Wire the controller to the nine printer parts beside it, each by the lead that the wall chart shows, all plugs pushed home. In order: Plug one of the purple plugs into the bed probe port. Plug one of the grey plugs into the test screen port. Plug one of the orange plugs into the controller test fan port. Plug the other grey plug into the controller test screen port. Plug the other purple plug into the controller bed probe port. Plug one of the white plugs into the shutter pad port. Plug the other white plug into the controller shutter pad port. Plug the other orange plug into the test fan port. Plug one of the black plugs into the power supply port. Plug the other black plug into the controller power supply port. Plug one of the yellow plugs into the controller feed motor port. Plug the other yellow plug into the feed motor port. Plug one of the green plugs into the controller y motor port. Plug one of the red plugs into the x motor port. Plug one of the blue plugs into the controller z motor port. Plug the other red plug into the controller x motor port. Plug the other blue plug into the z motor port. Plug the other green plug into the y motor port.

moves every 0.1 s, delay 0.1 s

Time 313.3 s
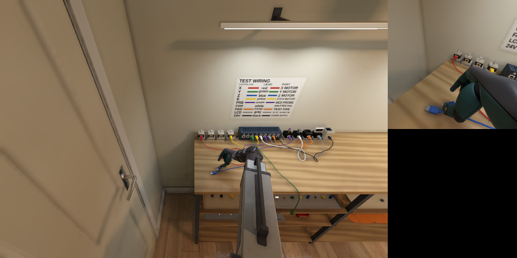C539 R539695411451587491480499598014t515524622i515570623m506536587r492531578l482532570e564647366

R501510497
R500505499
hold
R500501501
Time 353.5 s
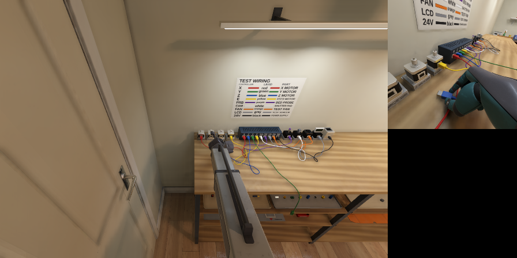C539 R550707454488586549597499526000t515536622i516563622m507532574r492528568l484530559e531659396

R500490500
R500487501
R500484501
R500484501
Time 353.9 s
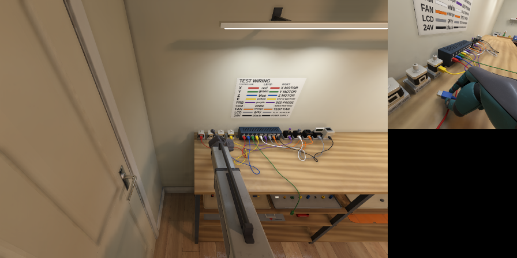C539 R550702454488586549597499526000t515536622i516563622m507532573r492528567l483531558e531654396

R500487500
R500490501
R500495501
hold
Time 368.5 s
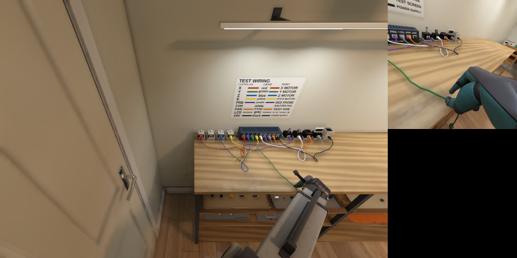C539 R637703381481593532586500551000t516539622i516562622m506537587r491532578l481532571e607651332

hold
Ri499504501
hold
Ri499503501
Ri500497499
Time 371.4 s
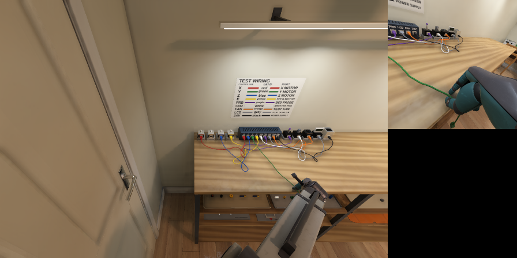C539 R637709381481593532586500551000t515539623i516561622m506536587r491532578l481532571e608655332

R500499501t499506499i500498499
Rt500507499i501496499
R499501501i500499500
Rt499507499i499504501
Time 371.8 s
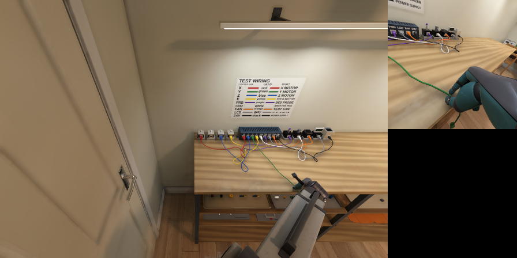C539 R637708381481593532586500551000t516541623i516560622m506537587r491532578l481532571e608655332

R499499501i499504501
Ri500499500
Ri501496499
Ri501495499
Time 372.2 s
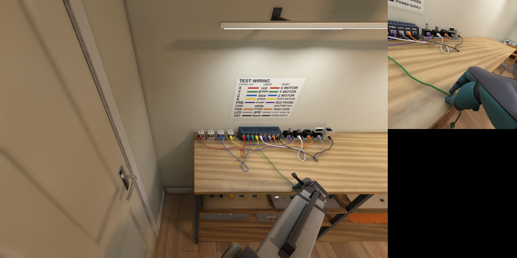C539 R637708381481593532586500551000t516541624i516563622m506538588r491532578l481532571e608655332

hold
Ri499504501
hold
Ri499503501
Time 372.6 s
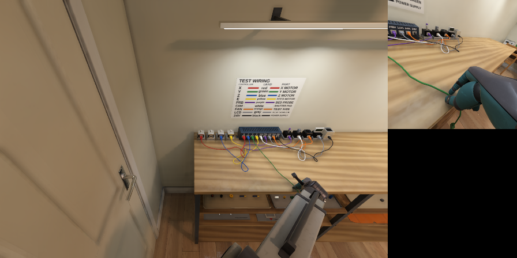C539 R637708381481593532586500551000t516541624i516562622m506538588r491532578l481532571e608655332

Rt499505498i500498500
Rt499504498i501496499
Ri501495499
Rt499503498
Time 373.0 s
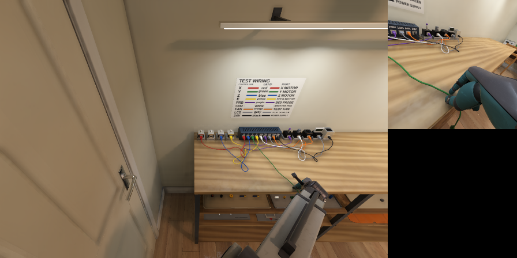C539 R637708381481593532586500551000t516541624i516560622m506538588r491532578l481532571e608655332

Ri499504501
Rt499503499
Rt499502499i499503501
Ri500497500
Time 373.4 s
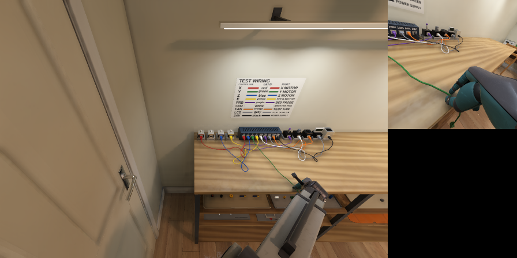C539 R637708381481593532586500551000t516541623i516563622m506537587r491532578l481532571e608655332

Ri501496499
Rt499502499i501495499
hold
Ri499504501
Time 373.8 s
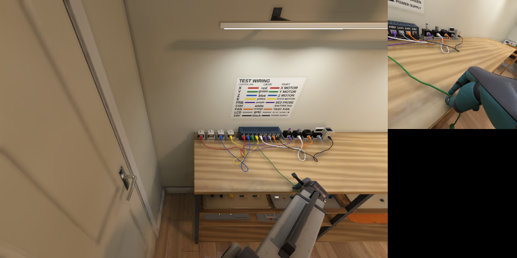C539 R637708381481593532586500551000t516540623i517559621m506537587r491532578l481532571e608655332

Rt499502499i499503501
Ri500499500
Rt499501499
Ri501496499
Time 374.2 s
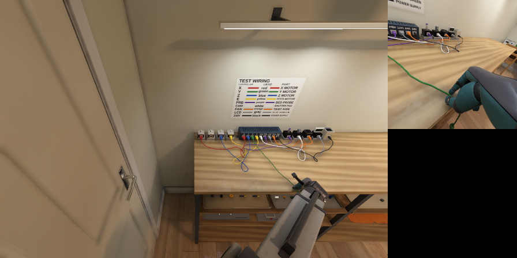C539 R637708381481593532586500551000t516540623i516559622m506537587r491532578l481532571e608655332

Ri501496499
Rt499500499
Rt499500500i500499500
hold
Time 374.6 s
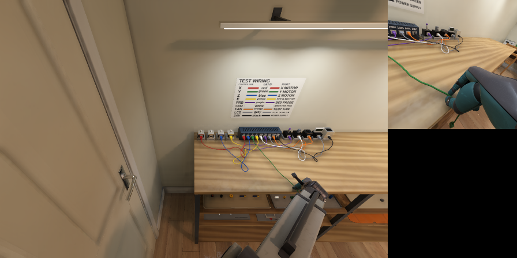C539 R637708381481593532586500551000t516539622i517557621m506537587r491532578l481532571e608655332

Rt499500500i500499500
Ri500496499
hold
Ri501496499
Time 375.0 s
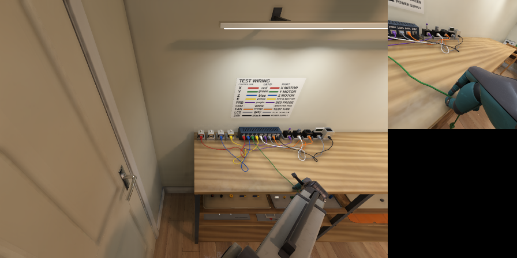C539 R637708381481593532586500551000t516538622i517555621m506536587r491532578l481532571e608655332

Ri501496499
Ri501496499
Ri500496499
Ri500496499
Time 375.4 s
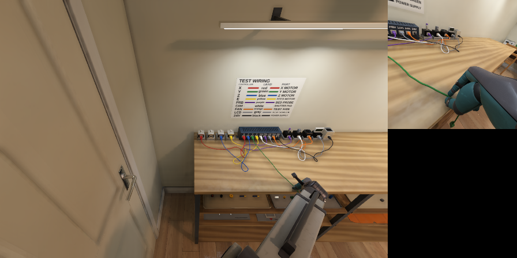C539 R637708381481593532586500551000t516537623i517554620m506536587r491532578l481532571e608655332

Ri500496499
Ri501496499
Rt500504498i501498499
Rt502518493i503485494m500499497r500499497l501500498
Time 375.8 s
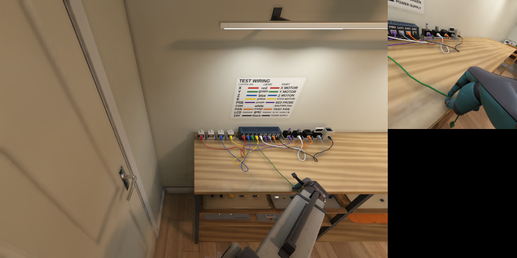C539 R637708381481593532586500551000t516537623i517553620m506536587r491532578l481532571e608655332

Rt503529485i505473486m500498496r500499496l502499496
Rt505536479i507467480m500498496r500499496
Rm500498496r500499496l502500496
Rm500498496r500499496l502500496
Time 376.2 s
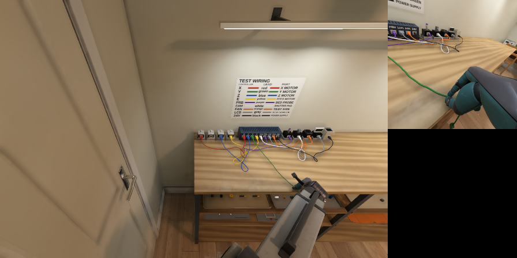C539 R637708381481593532586500551000t516539622i517552620m506535584r492531575l483531567e608655332

Rm500498496r500499496l501500496
Rm501499496r500499496l501499496
Rm501499496r500499496l501499496
R499497501500501499500m501499496r500499496
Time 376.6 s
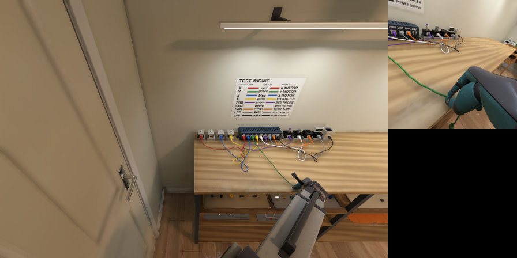C539 R637708381481593532586500551000t516539622i517552620m506534580r492529571l483530562e608655332

R499494502499502499500m500499496r500499496l500500498
R497491503499503499500m500499496r500499496l500501498
R496489503498504499500m500499496r500500496
R495486503498507499500m500499496l500501499
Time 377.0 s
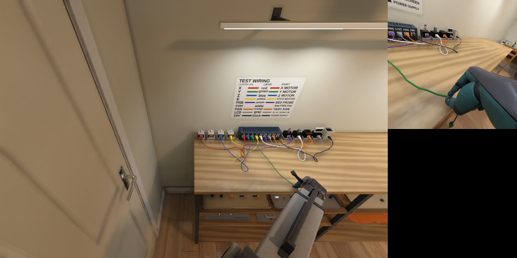C539 R637705381483593532588500548000t516539622i517552620m507533576r492528567l483530558e606653333

R493482504497509499500m500499496r500500497
R491480505497511499500m500500496r500500497
R490479505497513499500m500500497l501500500
R487477506497516499500m500500498
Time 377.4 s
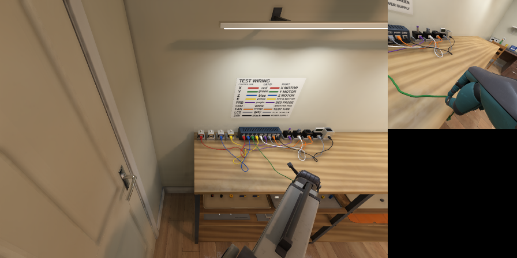C539 R634698383489595530594500535000t516539622i517552620m507532571r492528564l483531557e600646337

R484473507496520499500
R483471508496523499500
R482470508497525500500
R482471508498524500500
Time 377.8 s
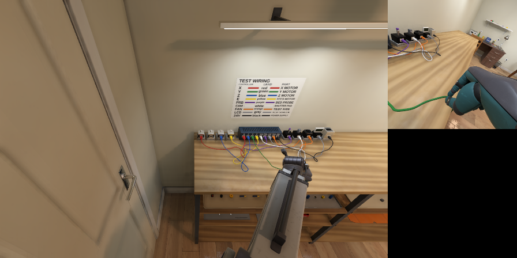C539 R628686385499596527600500505000t516539622i517552620m507532570r492528564l483531556e589636345

R481473509499522500500
R480475509501520500500
R478475510503520500500
R477476510503519499500
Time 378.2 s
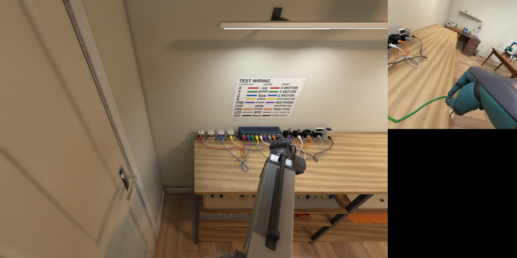C539 R620674388508596527596500472000t515539622i517552620m507532570r492528564l483531556e579627356

R477477510504518499500
R477478510504517498500
R476479511504518498500
R476481513504517498500
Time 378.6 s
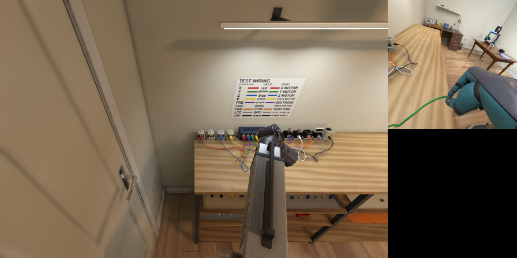C539 R611663392519594529585499447000t515539622i517552620m507532570r492528564l483531556e570619364

R475485514504516498500t505535479
R476489515504515497500
R477493516504513497500
R479496515503512497500
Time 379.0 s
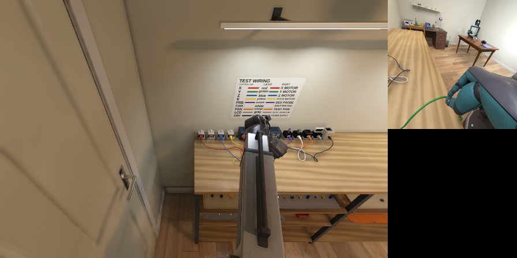C539 R602657397531590530570500429000t515539622i517552620m507532570r492528564l483531556e560614375

R481497514503511497500
R483498514503509497500
R486499512502507497500
R489500511501505498500
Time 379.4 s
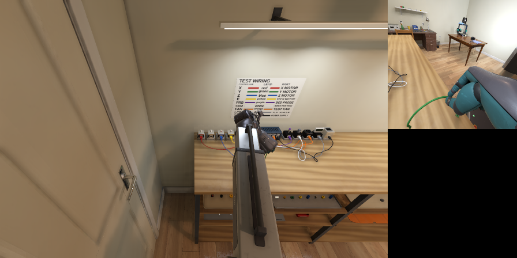C539 R594655403540587529559500419000t515539622i517552620m507532570r492528564l483531556e553614384

R490501510502505498500
R492501508502504498500
R495500505
hold
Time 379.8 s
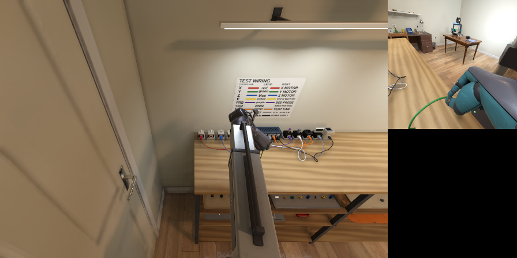C539 R591655406545585528553500415000t515539622i517552620m507532570r492528564l483531556e548615389

hold
hold
hold
hold
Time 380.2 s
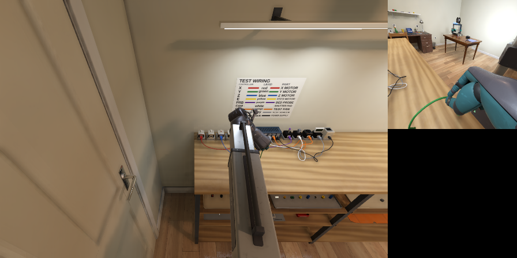C539 R590655407545585528553500415000t515539622i517552620m507532570r492528564l483531556e548615390

R487501504500500499500
R474501507501499498500
R470500508501498498500
R472500507501498499500
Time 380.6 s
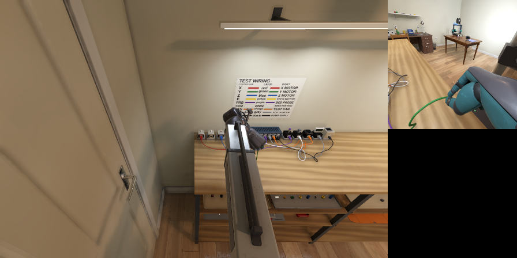C539 R583655408546584530554500416000t515539622i517552620m507532570r492528564l483531556e543616391

R473501508501498499500
R473501508501498499500
R475501507501498499500
R479501506500498499500
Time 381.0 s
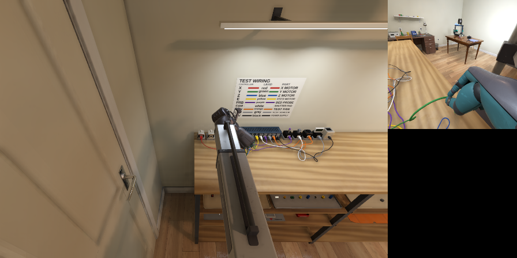C539 R572655411547582532557500418000t515539622i517552620m507532570r492528564l483531556e532617392

R481501506500498499500
R482502507500498500500
R482502507
R483502506500499500500
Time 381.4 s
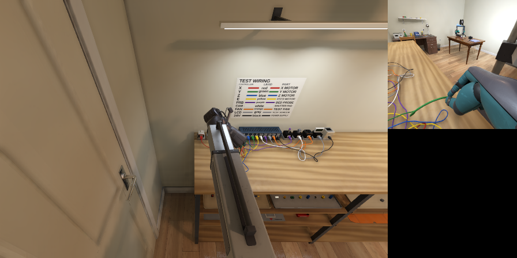C539 R564656414547582534559500419000t515539622i517552620m507532570r492528564l483531556e525617393

R484502506501498500500
R485501505
R485501505500498500500
R486501505
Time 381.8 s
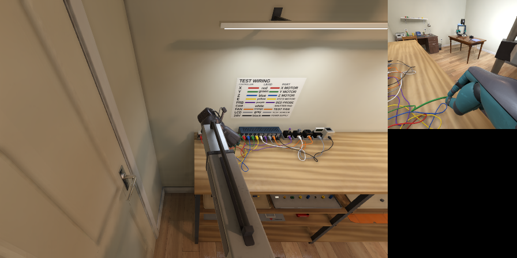C539 R557656416546581535560500420000t515539622i517552620m507532570r492528564l483531556e518618394

R491501504
R495501503
hold
hold
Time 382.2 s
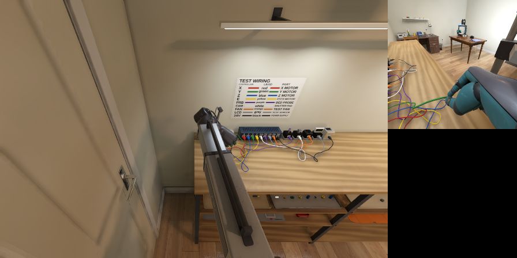C539 R553657417546581536561500421000t515539622i517552620m507532570r492528564l483531556e515618395

hold
hold
R508505498499503501500
R516509496498507503500
R519512495498509504500
